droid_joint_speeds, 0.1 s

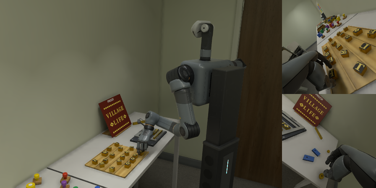R joints 16 91 -63 120 17 -18 60, 458 -313 926, 2 0 -100, 92 40 2, 16, tips 17 31 124, 25 63 125, 6 63 125, -13 41 67. L joints -30 6 -23 112 -34 -109 129, 247 305 837, -1 4 -100, 45 -89 -4, 20, tips 16 -21 124, 26 -72 125, 6 -44 75, -13 -40 66. Torso joints 790. Base. Camera -854 1256 1613, 73 -62 -27, -64 -77 2

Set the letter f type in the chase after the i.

[0.00, 0.00, 0.00, -0.01, 0.01, 0.00, -0.01, 0.84, 0.000, 0.000, 0.000, 0.000, 0.000, 0.000, 0.000, 0.000, 0.000, 0.000, 0.000, 0.000, 0.01, 0.02, -0.01, 0.00, 0.02, -0.01, 0.02, 0.79, 0.000, 0.000, 0.000, 0.000, 0.000, 0.000, 0.000, 0.000, 0.000, 0.000, 0.000, 0.000, 0.001, 0.000, 0.000, 0.00]
